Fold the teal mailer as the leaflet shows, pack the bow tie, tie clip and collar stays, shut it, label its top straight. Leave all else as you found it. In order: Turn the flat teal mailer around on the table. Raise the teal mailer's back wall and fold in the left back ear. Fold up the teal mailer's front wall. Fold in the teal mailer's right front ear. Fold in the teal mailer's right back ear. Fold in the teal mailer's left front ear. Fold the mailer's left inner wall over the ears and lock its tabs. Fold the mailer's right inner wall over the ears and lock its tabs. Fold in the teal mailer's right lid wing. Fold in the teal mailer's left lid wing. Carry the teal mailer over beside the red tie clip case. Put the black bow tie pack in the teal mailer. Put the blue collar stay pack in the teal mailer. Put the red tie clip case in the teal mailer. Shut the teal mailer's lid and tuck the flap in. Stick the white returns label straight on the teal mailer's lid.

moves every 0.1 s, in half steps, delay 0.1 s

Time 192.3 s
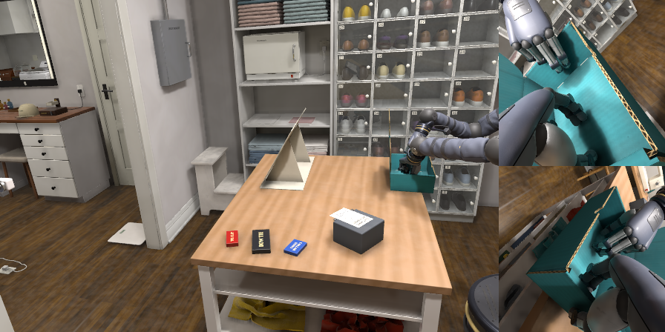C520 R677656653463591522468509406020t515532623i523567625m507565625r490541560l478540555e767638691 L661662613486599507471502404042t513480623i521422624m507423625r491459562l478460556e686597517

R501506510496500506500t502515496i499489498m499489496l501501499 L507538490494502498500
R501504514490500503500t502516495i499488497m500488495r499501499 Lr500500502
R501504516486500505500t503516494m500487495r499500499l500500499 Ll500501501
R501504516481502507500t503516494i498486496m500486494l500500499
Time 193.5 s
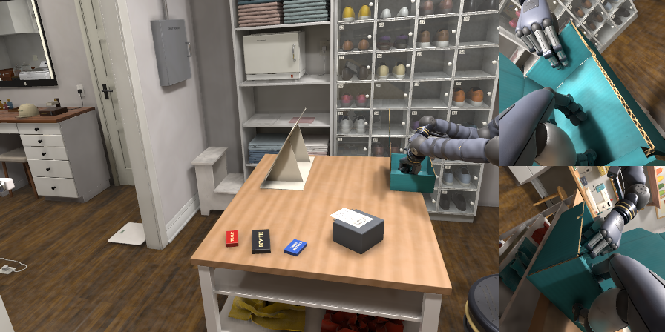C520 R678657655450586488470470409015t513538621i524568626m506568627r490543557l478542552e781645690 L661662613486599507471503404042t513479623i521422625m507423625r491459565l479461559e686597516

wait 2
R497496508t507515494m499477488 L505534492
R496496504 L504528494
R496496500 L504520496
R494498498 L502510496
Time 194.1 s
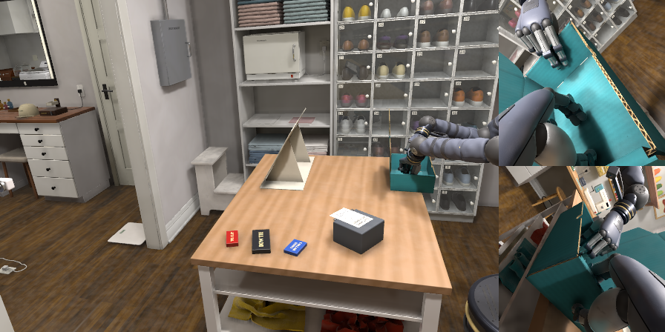C520 R678657655450586489469470410014t514538622i525567626m506567627r490543556l478542551e781645690 L661662613487599506471502404042t513479623i521422625m507423625r491459565l479461559e686597517

R496498498 L504500496
R496498498t508517494i497485495m499481490 L504488494496496498500e498480496
L509470489498486498500t500502500i501499500m500499500r499500501
L515456485498480496500
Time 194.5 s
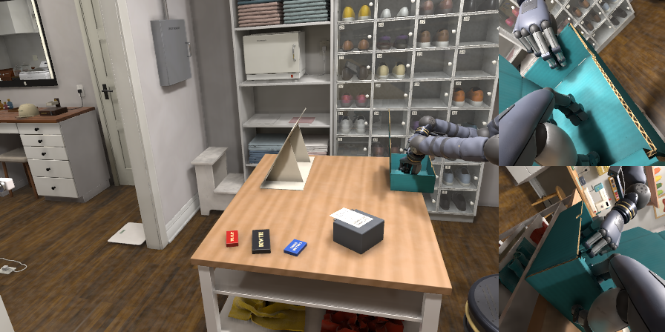C520 R678656655450586489469470410013t514536622i524564625m506564626r490543556l478542551e781645690 L662661613488599504472501404046t515483624i523422626m507423625r491459565l479461559e685595517

L515468489498486496500t500502500
Lr500500501
R500502504
R500500500500500500500 L500500500
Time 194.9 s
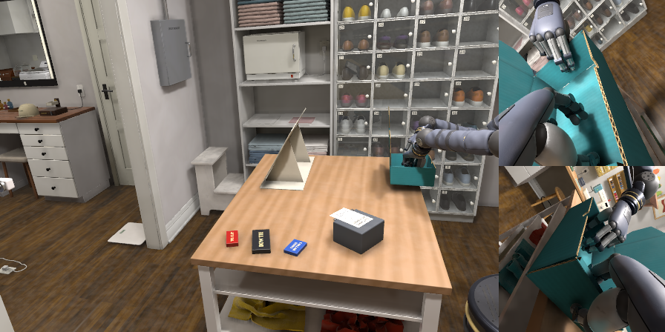C520 R677656654450586488469469410011t516537622i523563625m507563625r490543556l478542551e780645690 L664654611490599502482500402047t515483624i524421625m507422625r490460566l479461559e686590513

Lt500502500
Lt500502500
Rt506520492i498486495m499483491 L500500500t500502500
Lt500501500
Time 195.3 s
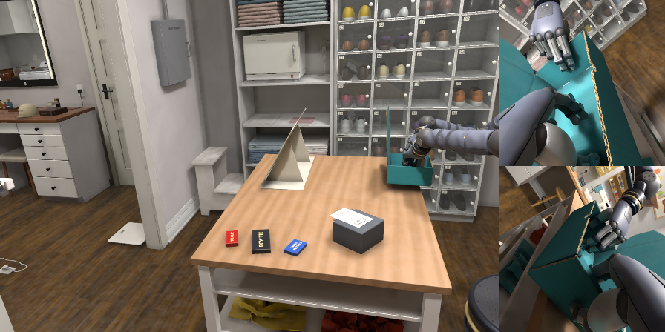C520 R677656654450586488470470410010t516537622i523562624m507561624r490543556l478542551e780645690 L664654611490599502482500402049t515485624i524421625m507422625r490460566l479461559e686590513

Lt501500500
Lt500499500
hold
Ri498489496m497485492 L502496500500498500500t500499500
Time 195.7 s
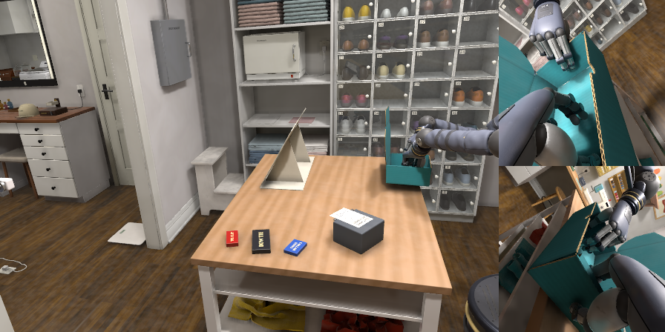C520 R677656654450586488469470410007t517537622i523560624m508559624r490543556l478542551e780645690 L664654611490599502481500402049t515486624i524421625m507422625r490460566l479461559e686590513

R502500502498502500500 L504490498500494500500
L502490496500494500500
Rt505521492i498488496m498484492
R502500500498500500500
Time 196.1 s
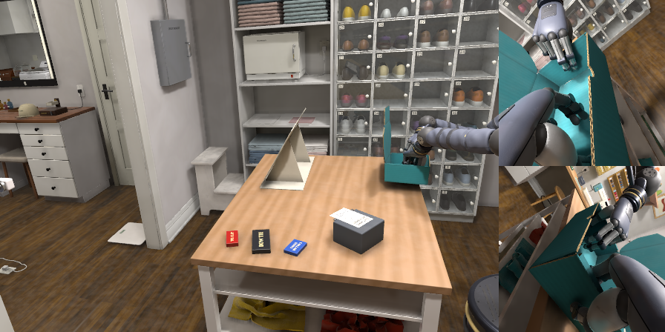C520 R677656654450586489469470410006t517538622i523559624m507558624r490544556l478542551e781645690 L665653611490599502484500401049t515485624i524421625m507422625r490460566l479461559e686588512

L500500500
hold
hold
hold
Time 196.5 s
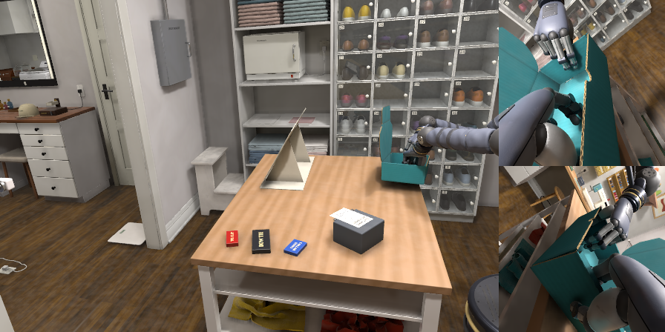C520 R678656654450586488469469410004t517539622i523558624m506557624r490544556l478542551e781645690 L664653610490599502485500401049t515485624i524421625m507422625r490460566l479461559e686588512

R502500498t503520492i499488496m499485492 L504498498
R504498498 L506496496
R506498498 L506496496
hold
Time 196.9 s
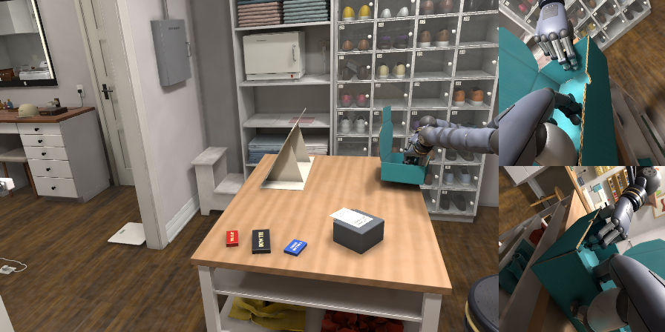C520 R678656654450586488469469410004t517539623i523558625m506557624r490543556l478542551e781645690 L665652610490599502485500401049t515485624i524421625m507422625r490460566l479461559e686588511

L500498500
hold
hold
R500500500500498502500
